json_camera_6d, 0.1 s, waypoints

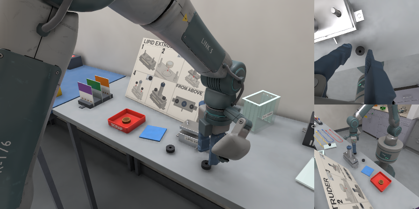R 156 152 601, 4 88 48, 35 44 -83, 40. Camera 473, -4 -88 -47
{"arm": {"position": [0.156, 0.152, 0.601], "rotation": [0.937, -0.197, 0.290, 0.349, 0.438, -0.829], "gripper": 0.040}}

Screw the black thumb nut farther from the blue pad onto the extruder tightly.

{"arm": {"position": [0.157, 0.177, 0.618], "rotation": [0.937, -0.197, 0.289, 0.348, 0.438, -0.829], "gripper": 0.040}}
